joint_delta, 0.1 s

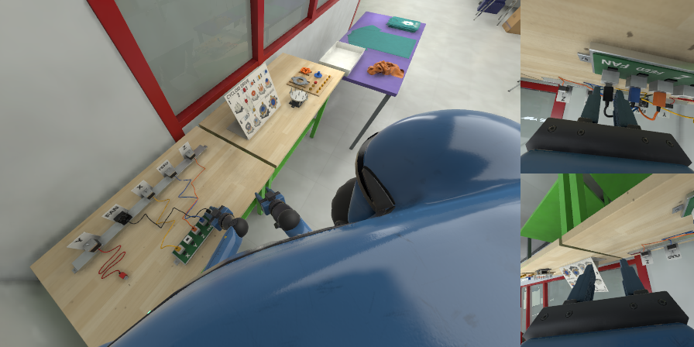R joints -8 -40 128 -12 -34 15, 371 -200 144, 82 0 -57, 0 100 0, 46. L joints -53 -5 88 -57 -79 91, 438 49 62, 74 39 -55, -47 88 0, 26. Torso joints 807. Base. Camera 90 -33 867, 45 -25 -86, -48 -88 0

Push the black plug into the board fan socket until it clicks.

L500500500500500500474 B500500500
